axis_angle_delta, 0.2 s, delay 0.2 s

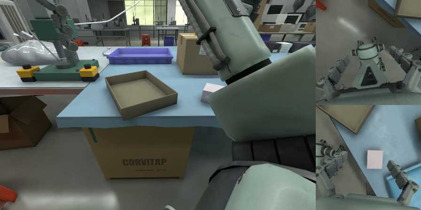R 326 -590 217, 29 6 -96, 9 -100 -3, 116. L 403 -60 271, 0 0 -100, 0 -100 0, 116. Camera 130 -63 338, 58 -59 -56, -72 -70 0

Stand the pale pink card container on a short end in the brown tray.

right position: -6.3 -4.6 -6.1; rotation: 0.13 -0.95 0.27 16.4
left position: 0.0 0.0 0.0; rotation: 0.60 -0.78 -0.18 0.1
